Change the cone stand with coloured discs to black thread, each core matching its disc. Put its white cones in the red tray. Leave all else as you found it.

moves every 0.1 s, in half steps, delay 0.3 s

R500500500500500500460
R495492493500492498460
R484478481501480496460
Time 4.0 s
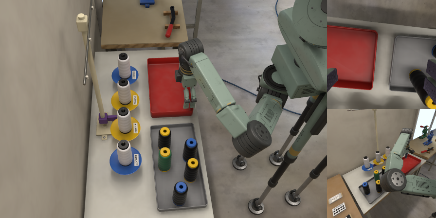C555 R531769455500600500518500402120e577732382

R469464465503460493460
R455456450504436491462
R450454443506420489500
R450460443510414488500e520466508
R448466445512412489500e522470506
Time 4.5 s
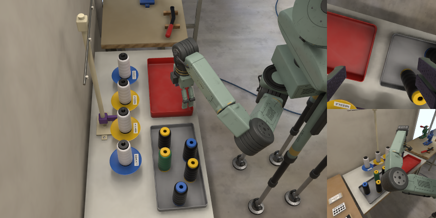C555 R526764450504600502539501408097e579730382

R451470447513412491500e512494498
R453476448513412495500e508512490
R453482448514412497500
R453484450514414499500e517512484
R454484452515412501500e519514482
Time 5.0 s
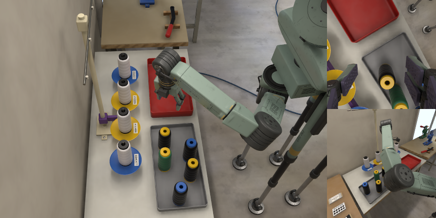C555 R513754435507598518593500464072e583723384

R451488448515410505500e520524478
R451490448514412507500e520524480
R448490445512412510500e520526480
R448490445511414512500e517524482
R445494439511412514500e518518486
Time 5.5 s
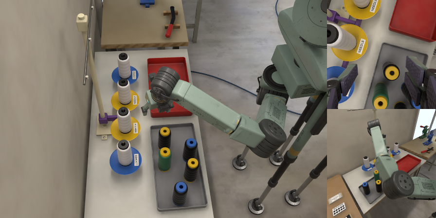C555 R500750421486595529590500544072e587727380

R443496436507412515500e511512492
R440500432505416515500e501508496
R440502434503426514500e496496503
R450506443500442512500e489494506
R463504458498462509500e482508503
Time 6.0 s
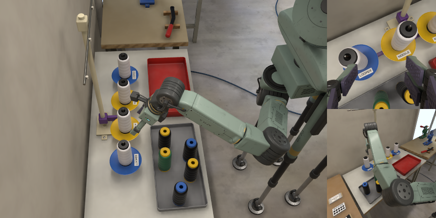C555 R485748405457589514530500595072e590733376

R479504478497480505500e484516499
hold
hold
hold
hold
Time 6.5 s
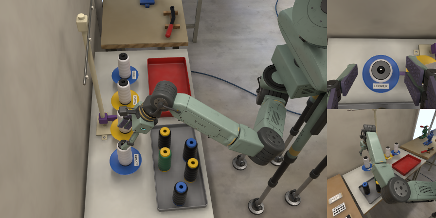C555 R476749394448586497493499600072e587734376

R492504500
R483510497
R481524498
R485538499
R490558500
R496576499
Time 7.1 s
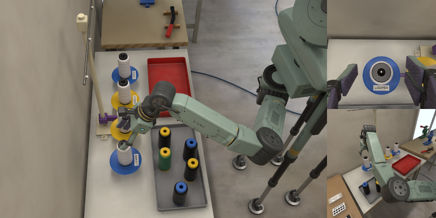C555 R474750394448585496492500600072e586735377

R498574498
R500564500
R500546500
R500528500
R502514500
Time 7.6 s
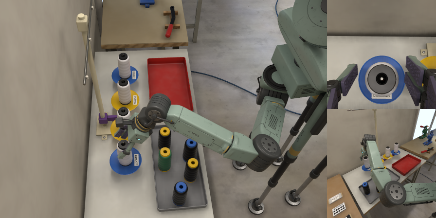C555 R471766393448585496492500600072e586742374

hold
hold
hold
R500498500500500500460
R500498500500500500460
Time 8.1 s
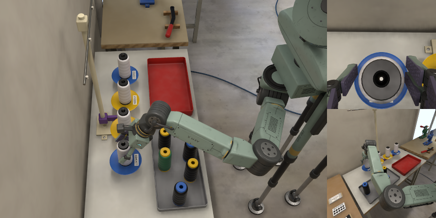C555 R471773393448585496492500600072e587745373

R500500500500500500460
R500500500500500500460
R500500500500500500460
R500500500500500500490
R500500500500500500490
R500500500500500500490
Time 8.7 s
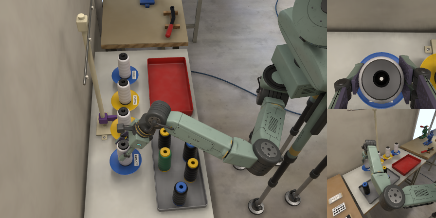C555 R471773393448585496492500600052e587745373

R500488500
R500464500
R500430500
R500402500
R500388500
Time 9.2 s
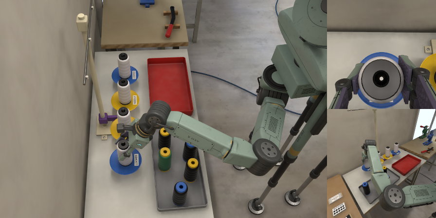C555 R471772393448585496492500600050e587745373

R500386502
R501390504e475460529
R504406507e471478526
R511440524e485486515
R527478554
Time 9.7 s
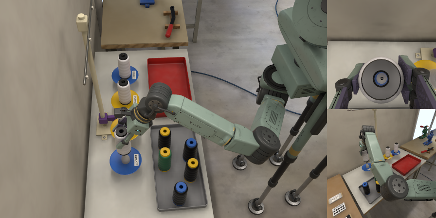C555 R472748393448586496493500600050e583733378

R540510580
R546530591
R545544593
R543550593
R543554593
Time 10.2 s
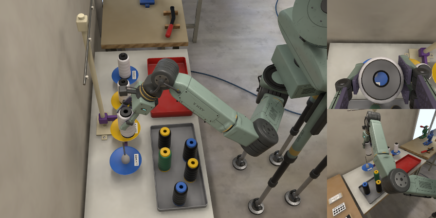C555 R477735404448585495492501600050e582729381

R541554592
R539556596e480522500
R539558594e464534501
R536558589e463524507
R536558591
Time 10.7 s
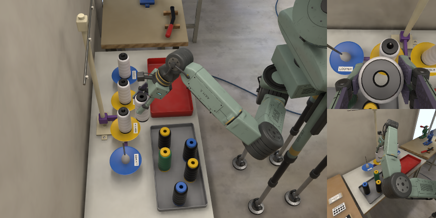C555 R488748429448585495492501600050e585730379

R534558591
R532558590
R530558590
R529558586e440516534
R525554577e433534534
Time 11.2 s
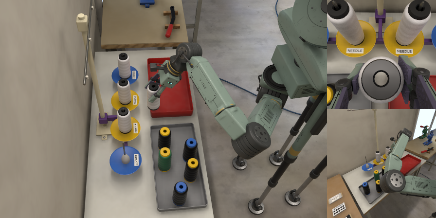C555 R497762451448585495492500600050e576734382

R519542557e451526528
R511524535
R505508515
hold
hold
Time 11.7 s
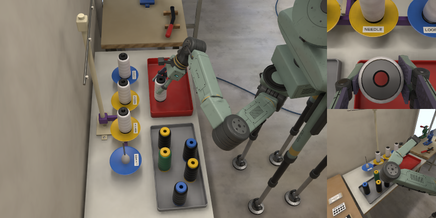C555 R505778474448585496492500600050e562737391

R500520500
R500540500
R500554500
R502552500
R502542500
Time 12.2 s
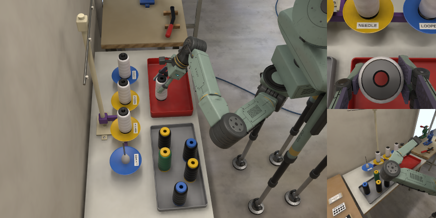C555 R505780476448585496492500600050e560737392

R502528500
R500512500
hold
R500500500
hold
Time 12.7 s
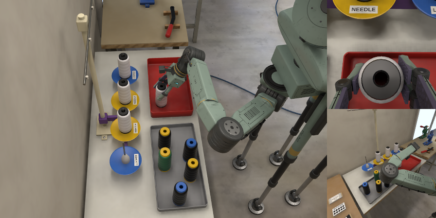C555 R506792476448586496492500600050e559742391

R500500500500500500522
hold
hold
hold
hold
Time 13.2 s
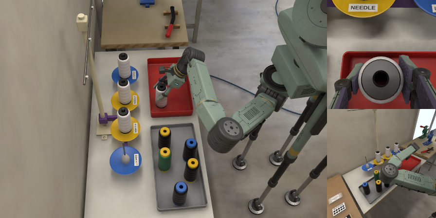C555 R505793476448586496492500600054e559742391

hold
R500496500
R500480500
R500458500
R500430498
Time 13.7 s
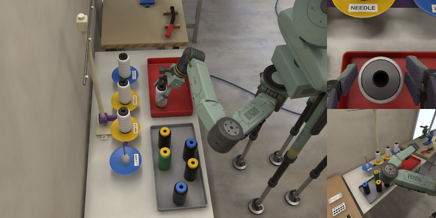C555 R506793476448586496493500600072e559742391

R499410496
R492410481
R482424461
R469438437
R462454422
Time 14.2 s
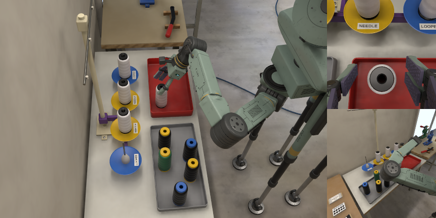C555 R505777476448585496493500600072e561736392

R456466411e535522462
R454476409e530528466
R449484408
R446492411
R442502412
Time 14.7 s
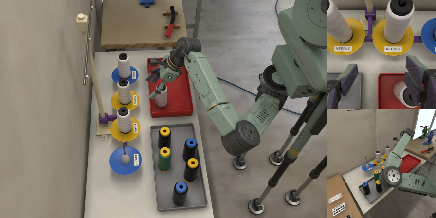C555 R496763457449586496493500600072e570736385

R439512418
R439526437
R439536457
R447540480
R458538494
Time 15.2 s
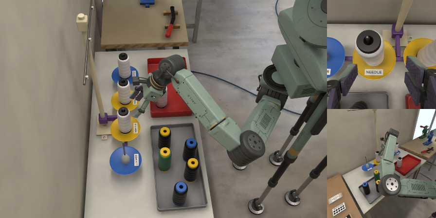C555 R483763435449586496493500600072e575743379

R469530500500500502500
R480522500
R490510502
hold
R500500500
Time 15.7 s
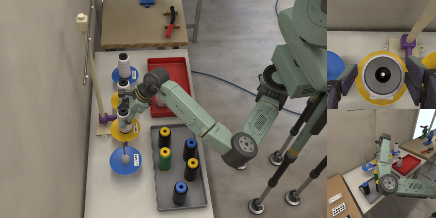C555 R469772429449586496493500600072e570748380

hold
R500500500500500500460
R500500500500500500460
R500500500500500500460
R500500500500500500460
R500500500500500500460
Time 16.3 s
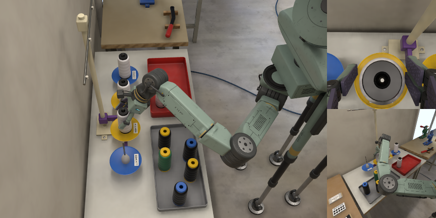C555 R469773429448585496493500600072e570749381

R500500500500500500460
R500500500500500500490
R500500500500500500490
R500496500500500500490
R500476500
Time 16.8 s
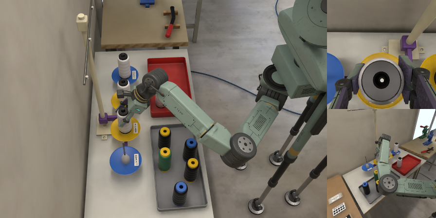C555 R469773429448585497493500600050e570749381

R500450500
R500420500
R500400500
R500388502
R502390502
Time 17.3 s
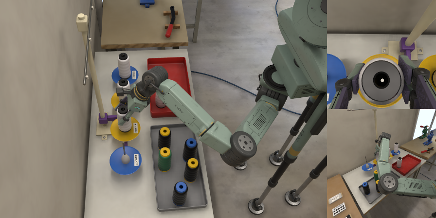C555 R469768429448585497493500600051e569746381

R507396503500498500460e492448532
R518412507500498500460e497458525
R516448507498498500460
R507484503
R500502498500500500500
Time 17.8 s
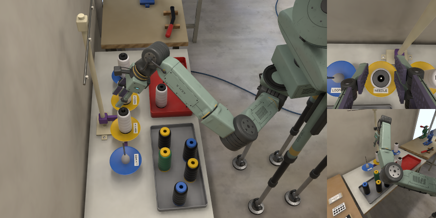C555 R469741429448586497492499600040e567732389

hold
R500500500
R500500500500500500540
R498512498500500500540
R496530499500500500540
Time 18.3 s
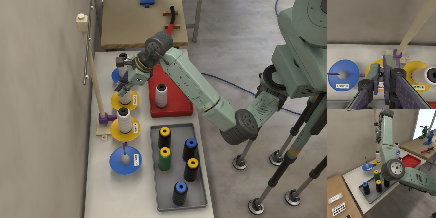C555 R471734430448586496492500600005e567729390

R493554497500500500540
R489572498500502500540
R489570496500502500540
R493550497500502500540
R498526498500500500534
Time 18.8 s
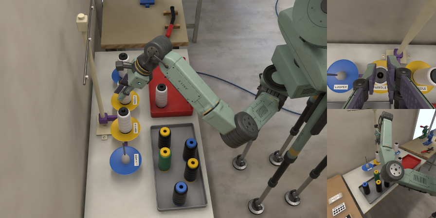C555 R471738430448586496492500600016e568732388

R498508500500500500500
hold
hold
R502518500
R500540500
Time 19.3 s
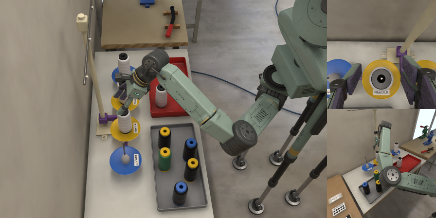C555 R469751429448585496493500600065e568737386

R500564500
R500578500
R500572498
R500558500
R502542500
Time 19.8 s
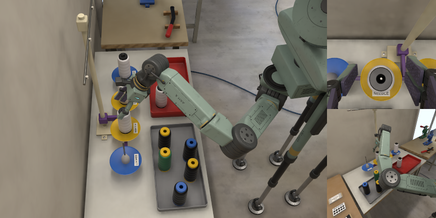C555 R469759430448586496493500600072e569741384

R500526500
hold
hold
R502500500
hold
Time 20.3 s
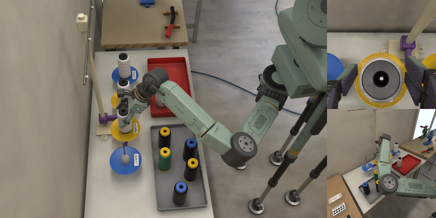C555 R469773429448585496493500600072e570748381

R500500500500500500460
R500500500500500500460
R500500500500500500460
R500500500500500500460
R500500500500500500460
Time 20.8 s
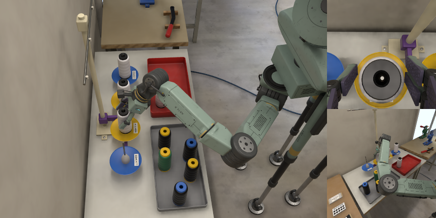C555 R469773429448586497493500600071e570748380

R500500500500500500460
R500500500500500500490
R500500500500500500490
R500496500500500500490
R500476500
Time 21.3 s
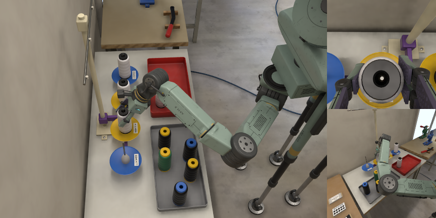C555 R469773429448585497493500600050e570748380

R500450500e494480509
R500420500e491466516
R500402500e490452522
R500390502e489442529
R500390502e490442533
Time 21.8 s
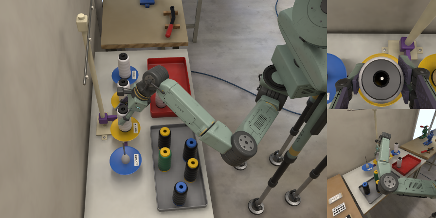C555 R469770429448586497493500600049e569746381

R507394505
R520408508
R547432519
R571456531
R589486539
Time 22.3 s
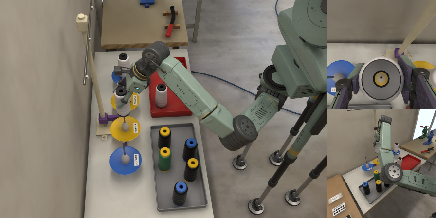C555 R470740430449586497493500600049e567732389

R594508545
R595526549e530508476
R589538550
R588550552
R582556553
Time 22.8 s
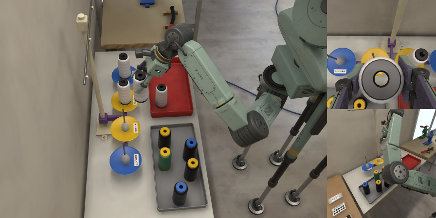C555 R486731437448585496493500600049e576726386

R574562555
R568568556
R563576559
R552576559e481506506
R543582561
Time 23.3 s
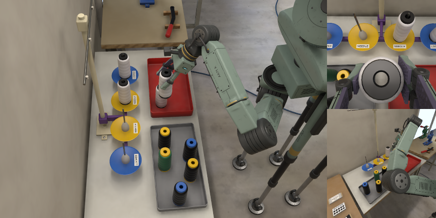C555 R510743452447585496493500600049e581728382

R532586561
R522586559e456502527
R514582558e431526534
R507562547e435530533
R507542535
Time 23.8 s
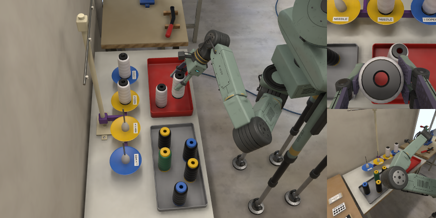C555 R523765468448585496493500600049e576729384

R505518517
hold
hold
R500520500
R500540502
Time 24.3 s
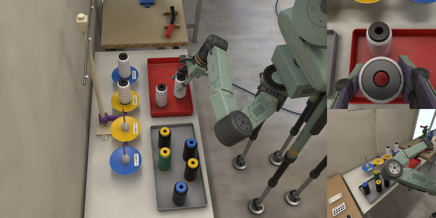C555 R526779479448585496493500600049e564732391

R500554500
R500554500
R500542500
R500528500
hold
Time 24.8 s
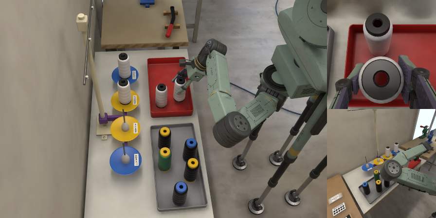C555 R526787479448586496493500600049e563734391

R502502500
hold
hold
R500500500500500500522
hold
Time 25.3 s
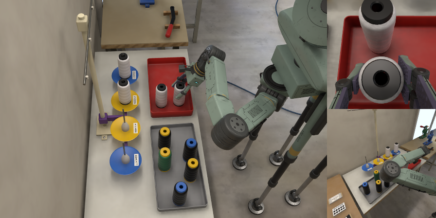C555 R526793479448585497493500600049e562737391

hold
hold
hold
hold
R500490500
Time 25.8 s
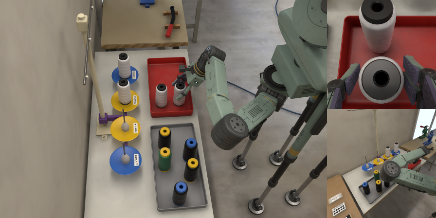C555 R526793479448585497493500600068e562737391

R498472500
R487450496
R468430492
R448426486
R429432481
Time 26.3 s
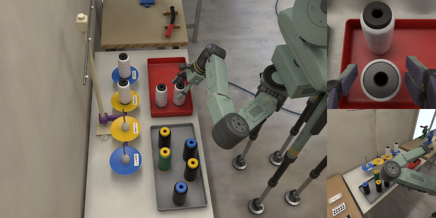C555 R525789479448585497493500600072e562736391

R418444477e496502503
R412452477
R407462475
R403470474
R401480475
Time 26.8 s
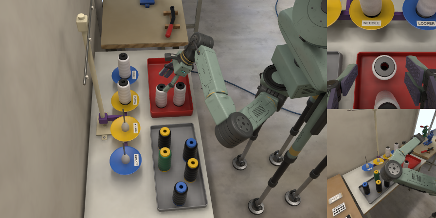C555 R511773475449586497493500600072e564733390

R400488477
R406498480
R411510483
R426522488498500502500
R446532492
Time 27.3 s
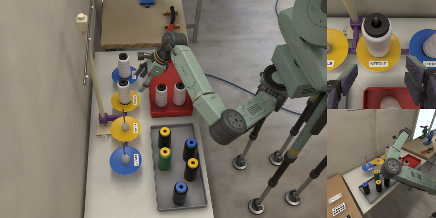C555 R483766468449586497493500600072e560734394

R465530497
R477524498
R486514501
hold
hold
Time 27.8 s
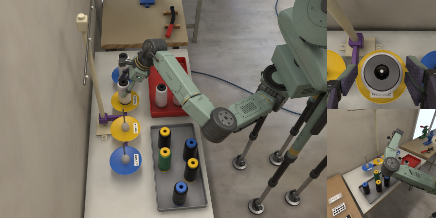C555 R468771465449586496493500600072e554738398

hold
R500500500500500500460
R500500500500500500460
R500500500500500500460
R500500500500500500460
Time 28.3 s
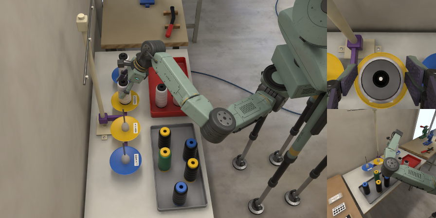C555 R466773465448585496493500600072e553739398

R500500500500500500460
R500500500500500500460
R500500500500500500490
R500500500500500500490
R500500500500500500490
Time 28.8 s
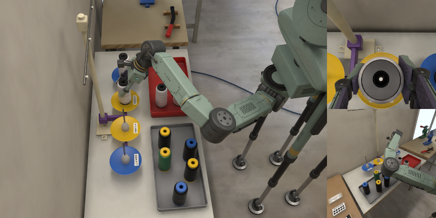C555 R466773465448586496493500600050e553739398

hold
R500488500
R500466500
R500434502
R500406502500502500500e500466520
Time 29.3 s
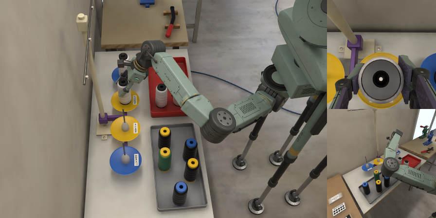C555 R466773465448585496493500600050e553739398

R500392500e499464525
R500388500500502500500e490476531
R503392504500504500500e490474533
R508402511500504500500e496466533
R521430524498504500500
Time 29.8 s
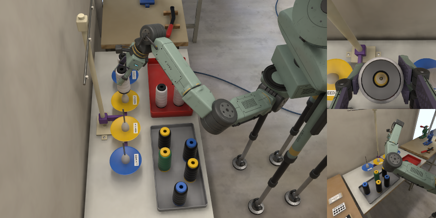C555 R466752465449586497494500600050e553732403

R537472544498504502500
R550514557500504502500
R558544566500506500500
R558564568500506498500
R556572564502506498500
